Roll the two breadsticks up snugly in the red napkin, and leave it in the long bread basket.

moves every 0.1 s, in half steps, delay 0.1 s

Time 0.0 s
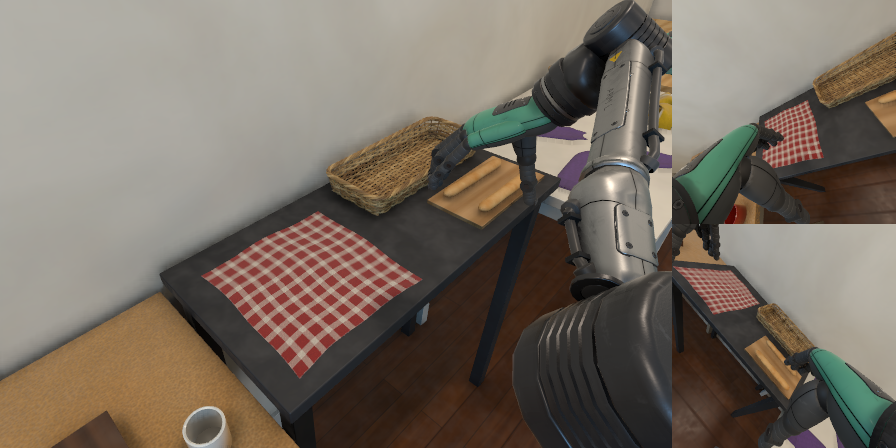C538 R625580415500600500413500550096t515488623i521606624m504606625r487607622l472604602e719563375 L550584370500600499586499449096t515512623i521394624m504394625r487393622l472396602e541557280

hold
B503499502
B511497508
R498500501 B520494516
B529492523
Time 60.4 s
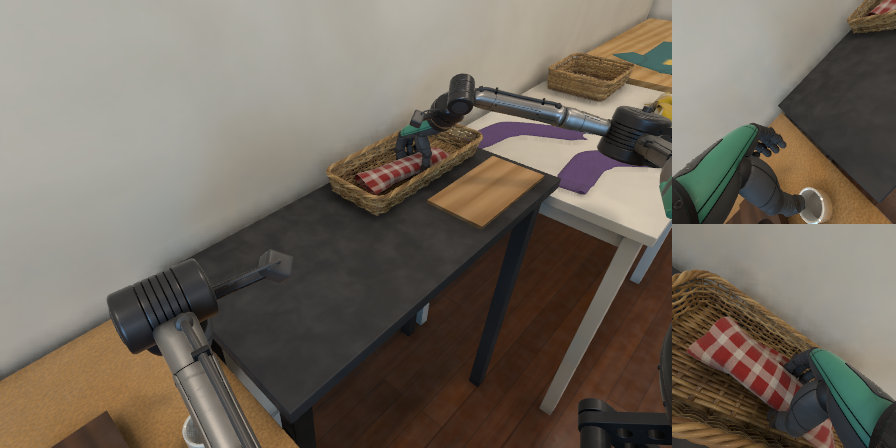C538 R546637472503600496439505579053t515512624i521580625m504581625r488578622l473582610e642602436 L457616329499600501551501414072t515497625i521409625m504410625r488409622l472408608e520587244

Ri500507500m500506500
Ri500505500
hold
R499500503r500501500
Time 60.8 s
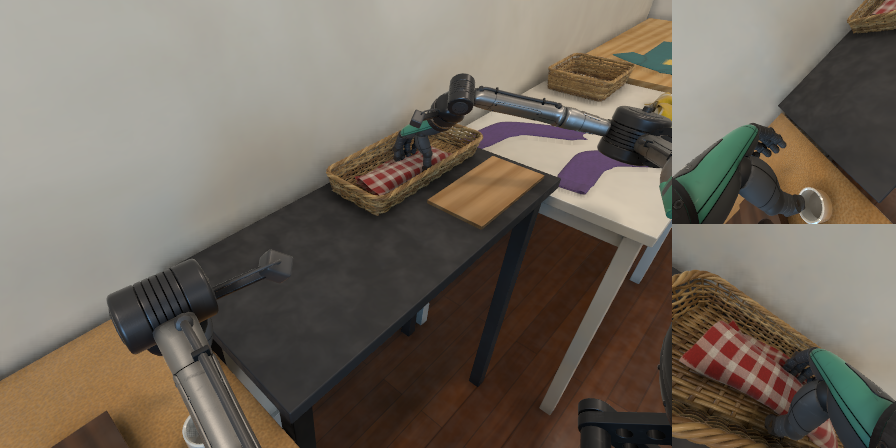C538 R546637472503600496439505579064t515508624i521588625m504587625r487585621l472588610e642602436 L457616329499600501551501414072t515497625i521409625m504410625r488409622l472408608e520587244

R496498506i500501500m500501501
R494494507i500499500m500500501
R494488507498500501500
R496478506i500497500m500498500
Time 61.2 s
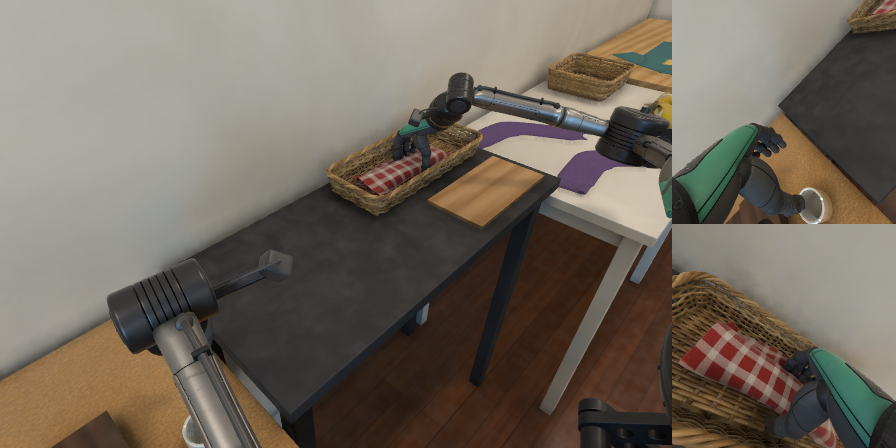C538 R546637473503600496439505579065t515508624i521588625m504588626r487586621l472588610e641602436 L457616329499600501551501414072t515497625i521409625m504410625r488409622l472408608e520587244

R497468503501500502500
R497456503506498504500
R495448504508496505500
R496448506508496505500
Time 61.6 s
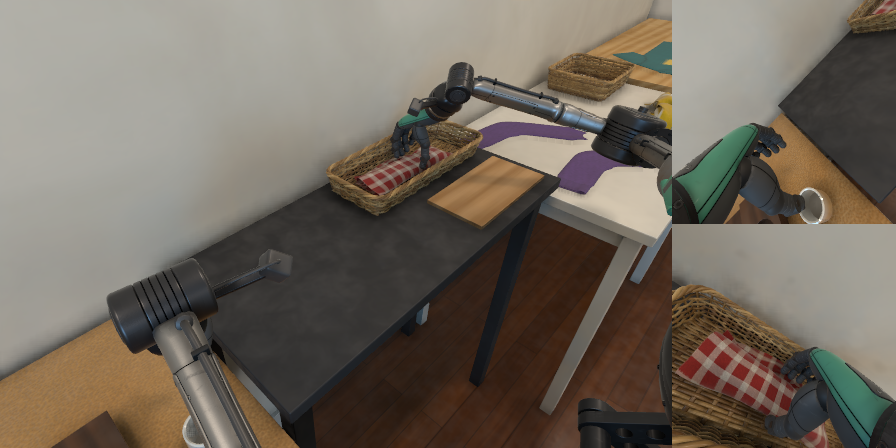C538 R545630474501600498438502579063t515508624i521586625m504586626r487586621l472588610e640601436 L457616329499600501551501414072t515497625i521409625m504410625r488409622l472408608e520587244

R495454504507496506500
R497472503504496505500
hold
hold
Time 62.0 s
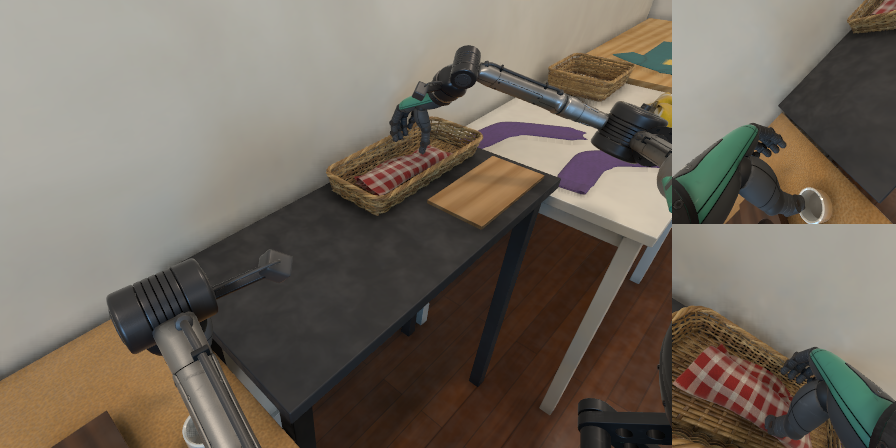C538 R544622475498600502436497577063t515508624i521585625m504586626r487586621l472588610e640600436 L457616329499600501551501414072t515497625i521409625m504410625r488409622l472408608e520587244

hold
R503502490491502493500t500506500i500495500m500495500r500495500l500496500
R504504483481502484500t500511500i500489500m500489500r500489500l500491500
R504506477475502479500t500505500i500498500m500499499r500494500l500495499e460498500
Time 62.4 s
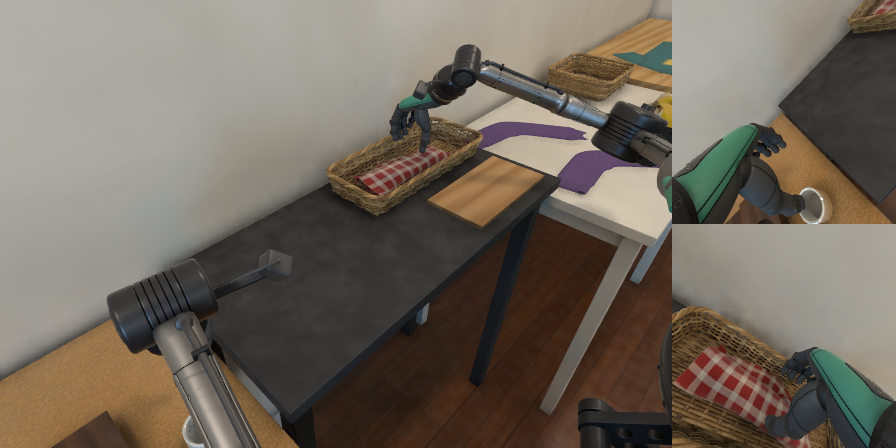C538 R544622474501600498437502577057t515511624i521583625m504583626r487583621l472585610e637601437 L457616329499600501551501414072t515497625i521409625m504410625r488409622l472408608e520587244

R504510477475502479500t500514498i500493499m500497499r500495500l500495499
R506512481481502484500t500502500i500496500m500496500r500497500l500499500
R507516485487500488500t500502500m500495500l500497500
R507520491t500497501i500501501m500499501
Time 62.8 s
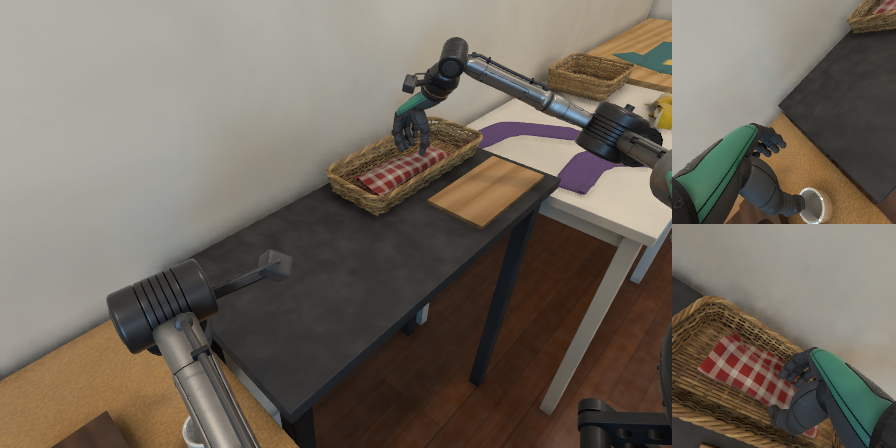C538 R545625469514598483439522576040t515521624i521575625m504577625r487576622l472579609e631601436 L457616329499600501551501414072t515497625i521409625m504410625r488409622l472408608e520587244

R504522494t500510499i500495500m500499500
R503514497t500500501i500499500
Rm500498500
R500500500t500495500i500502500
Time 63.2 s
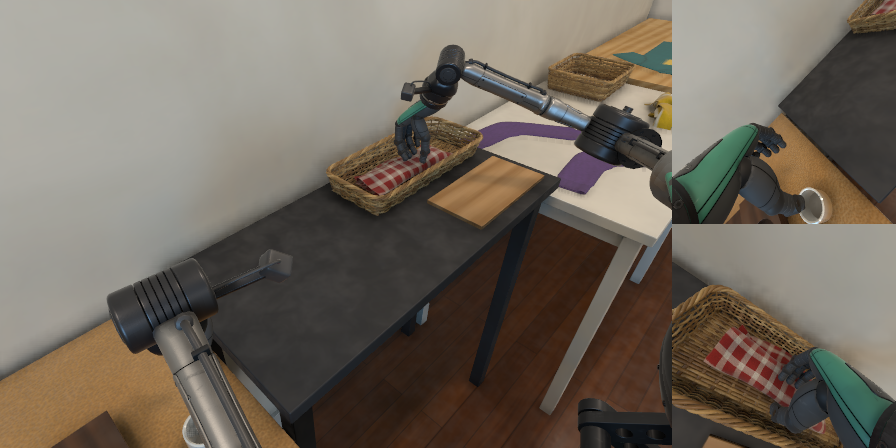C538 R546628468515597481439524576036t515523624i521573625m504575625r487575622l472577609e632601436 L457616329499600501551501414072t515497625i521409625m504410625r488409622l472408608e520587244

hold
hold
R500502500
R500504500
R502504499
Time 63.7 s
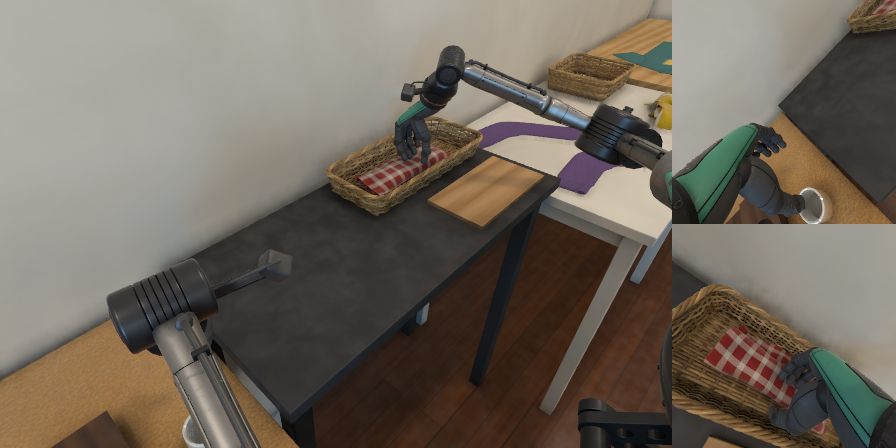C538 R546629468515597481439524576040t515520624i521574625m504574626r487575622l472577609e632602436 L457616329499600501551501414072t515497625i521409625m504410625r488409622l472408608e520587244

R502504499
R500504500
R500506500
hold
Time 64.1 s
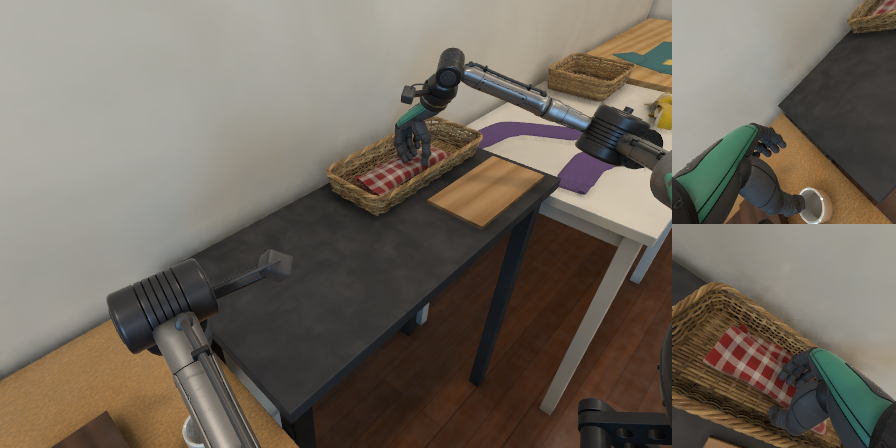C538 R546630468515597481439524576039t515520624i521574625m504574626r487575622l472577609e632602436 L457616329499600501551501414072t515497625i521409625m504410625r488409622l472408608e520587244

hold
Ri500502500
hold
Ri500503500m500502500
R498502505
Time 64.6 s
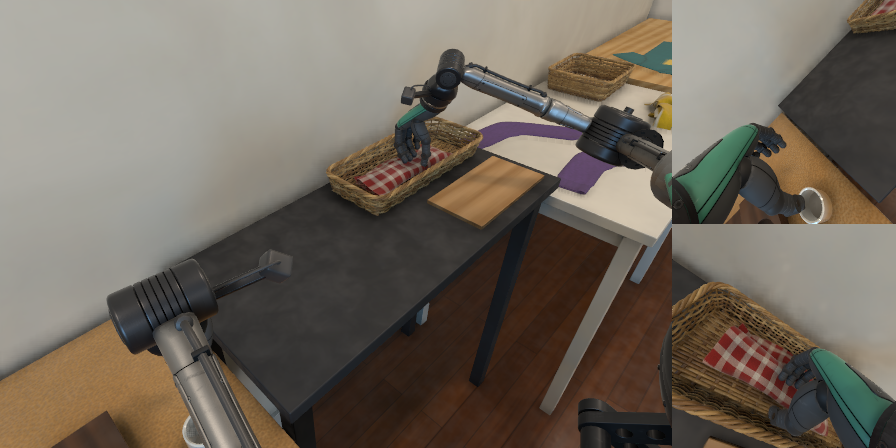C538 R546630468515597481439524576039t515520624i521573625m504573625r487575622l472577609e632602436 L457616329499600501551501414072t515497625i521409625m504410625r488409622l472408608e520587244

R493504509
R492504512i500503501
R490502512
R490504512i500504501
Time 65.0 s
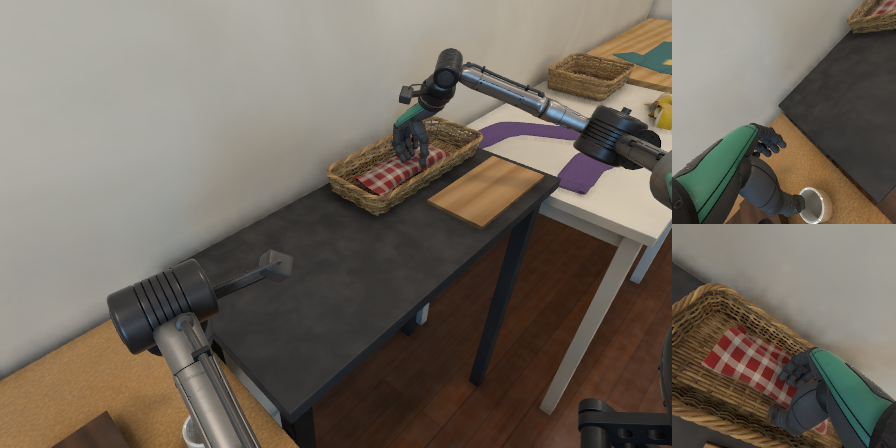C538 R545630470515597481439524576039t515520624i521573625m504574625r487575622l472577609e630602436 L457616329499600501551501414072t515497625i521409625m504410625r488409622l472408608e520587244

R490504512m500502501
R492506512
R490506512i501505501
R490506512
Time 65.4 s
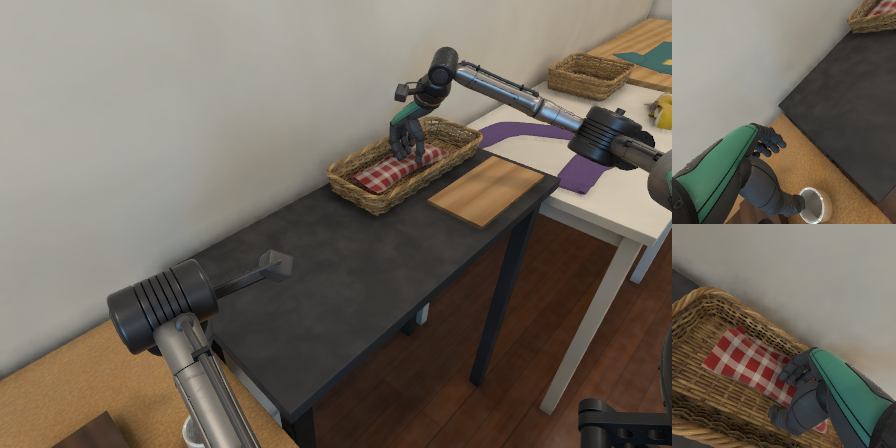C538 R543630472515597481439524576039t515520624i521573625m504574625r487575622l472577609e627602436 L457616329499600501551501414072t515497625i521409625m504410625r488409622l472408608e520587244

R490506512
R490506512i500506500
R490508512
R490508512
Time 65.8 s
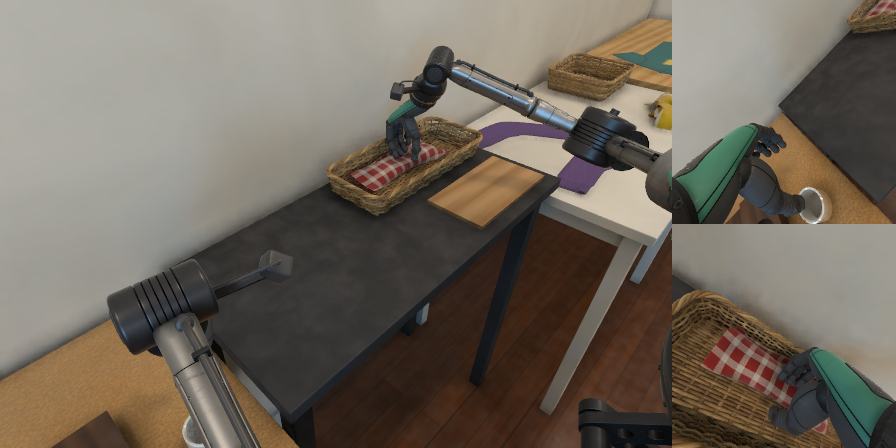C538 R541630474515597482439524576039t515520624i521573625m504574625r487575622l472577609e624602435 L457616329499600501551501414072t515497625i521409625m504410625r488409622l472408608e520587244

R492508512i500507501
R495508508
hold
Rm499503501
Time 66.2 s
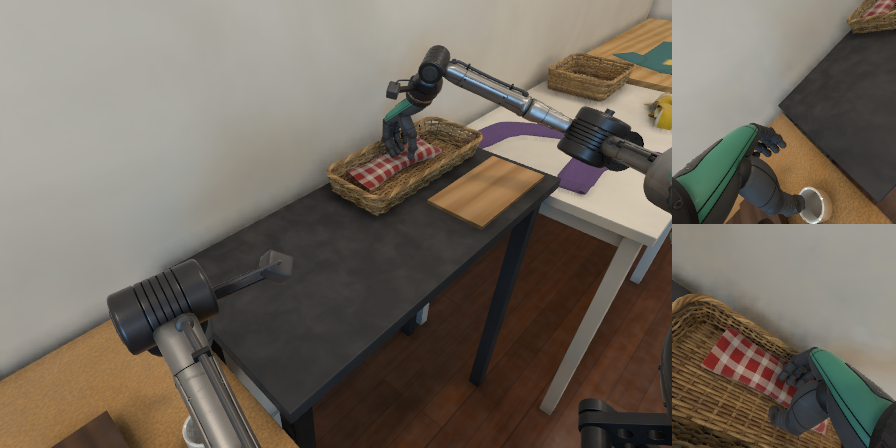C538 R540630476515597482439523576039t515520624i521573625m504574625r487575622l472577609e622602435 L457616329499600501551501414072t515497625i521409625m504410625r488409622l472408608e520587244

Ri501508501
R499504503t500497501i501511501m500506501r500503500l500503500
R499488503t500491501i501518500m500513501r500508500l500508500
R500468500500500500500t500486500i500525498m500520500r500514500l500513500
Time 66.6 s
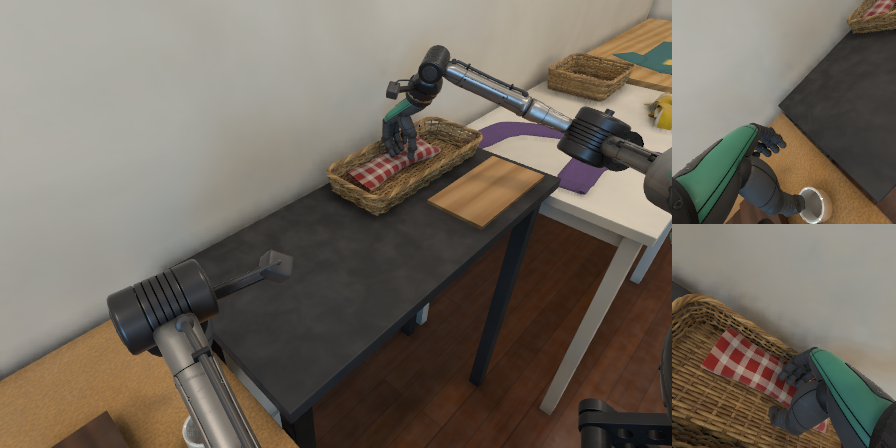C538 R540630476515597482439523576044t515518624i521576626m504577625r487576622l472579609e622602435 L458616329499600501551501414072t515497625i521409625m504410625r488409622l472408608e520587244

R504448494503500503500t500484500i500529496m500524498r500516500l500515498
R510432488509500507500t500488500i500517497m500510499r500512500
R524416478516498513500i500499501m500501500
R537408469519496516500i500490503m500495501l500502499
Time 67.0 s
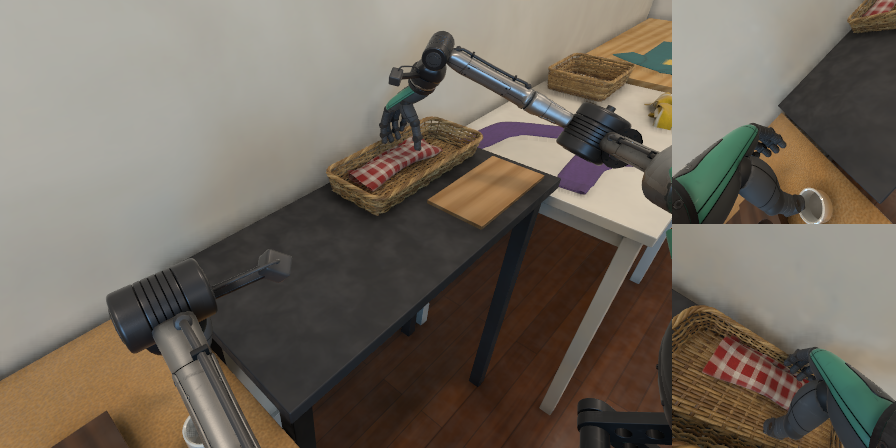C538 R541619475511598486438518577086t515501625i521605623m504599625r487594622l472594608e626599436 L457616329499600501551501414072t515497625i521409625m504410625r488409622l472408608e520587244

R545414466516494515500
R541426467513494512500i500495501
R533444475509496507500
R523462483506498504500
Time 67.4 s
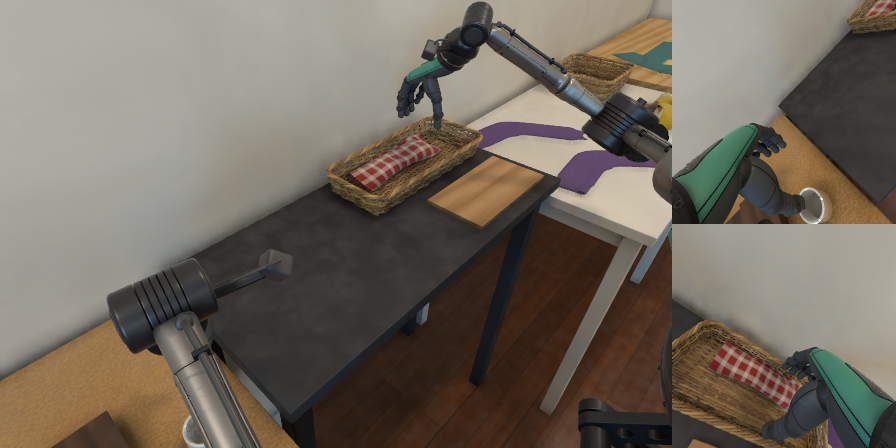C538 R549602469502600498434502575080t515499625i521595626m504595626r487595622l473593608e637596437 L457616329499600501551501414072t515497625i521409625m504410625r488409622l472408608e520587244

R514478491
hold
hold
hold
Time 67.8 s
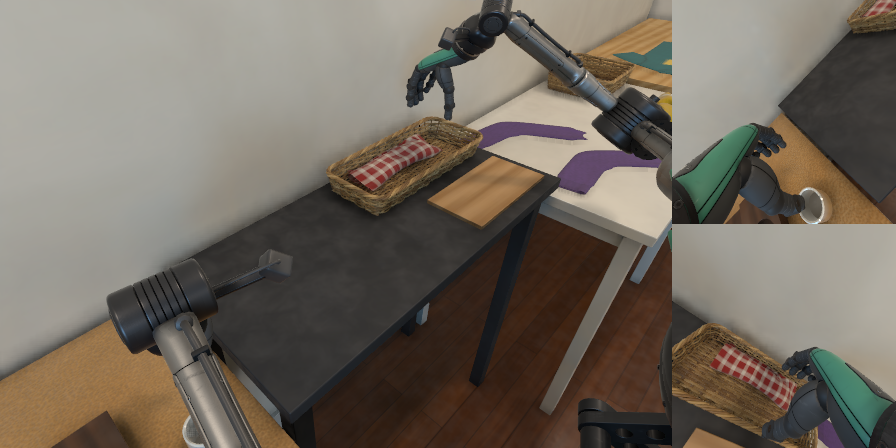C538 R551598467501600500434500575080t515499625i521594626m504594626r487595622l473593608e638595437 L457616329499600501551501414072t515497625i521409625m504410625r488409622l472408608e520587244

hold
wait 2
R500500500501500502500
hold
hold
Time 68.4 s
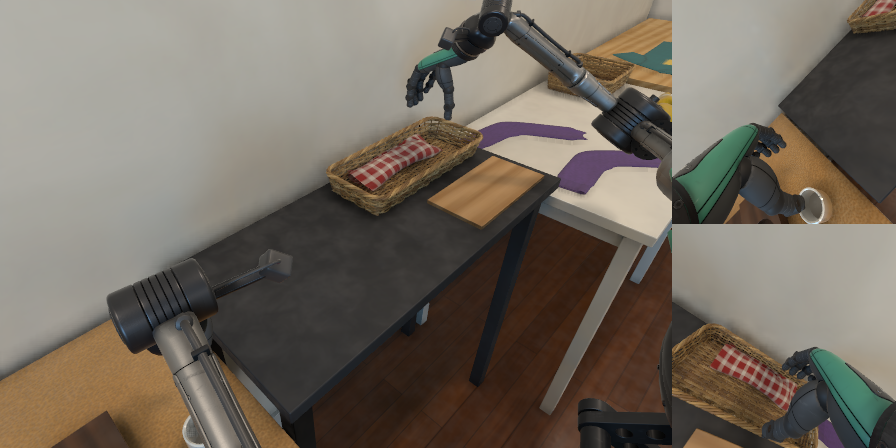C538 R551598467500600500434500575080t515499625i521594626m504594626r487595622l473593608e639595437 L457616329499600501551501414072t515497625i521409625m504410625r488409622l472408608e520587244

hold
hold
hold
hold
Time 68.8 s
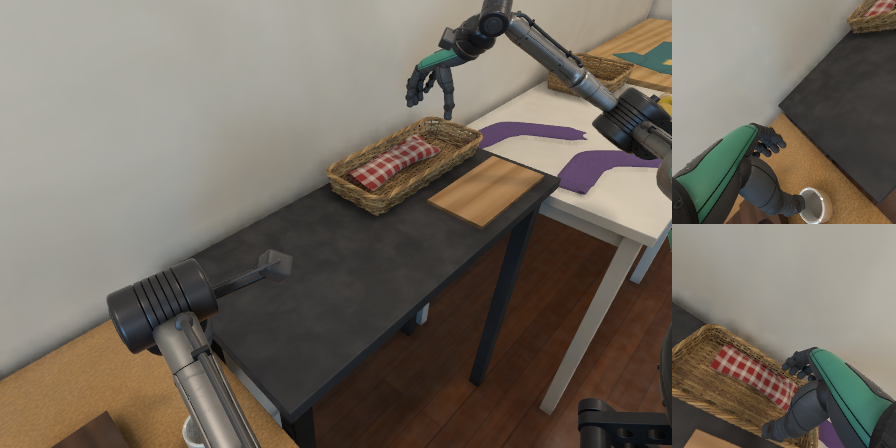C538 R551598467500600500434500575080t515499625i521594626m504594626r487595622l473593608e639595437 L457616329499600501551501414072t515497625i521409625m504410625r488409622l472408608e520587244

hold
hold
hold
hold
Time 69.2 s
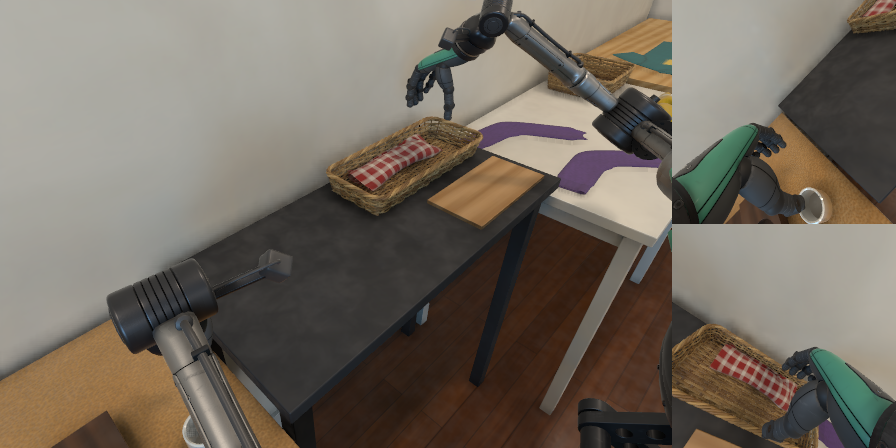C538 R551598467500600500434500575080t515499625i521594626m504594626r487595622l473593608e639595437 L457616329499600501551501414072t515497625i521409625m504410625r488409622l472408608e520587244

done
